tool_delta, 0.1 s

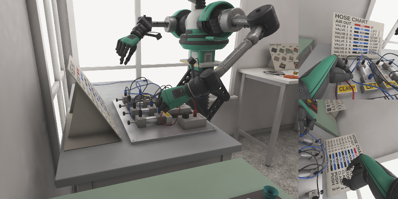R -119 129 963, -36 93 -6, -35 -19 -92, 14, tips 15 26 125, 15 68 125, 6 43 74, -10 40 66, -22 39 59. L 46 271 764, -35 68 64, 89 3 46, 0, tips 17 -41 126, 16 -53 126, 7 -44 70, -10 -41 63, -21 -39 56. Base. Camera 365, 0 31 95, 100 0 0

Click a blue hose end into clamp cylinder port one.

R500500500500500500499t500500500i500500500m500500500r500500500l500500500 L500501501500500500500t500482494i503516494m500500498r500500498l500499499 B500500500
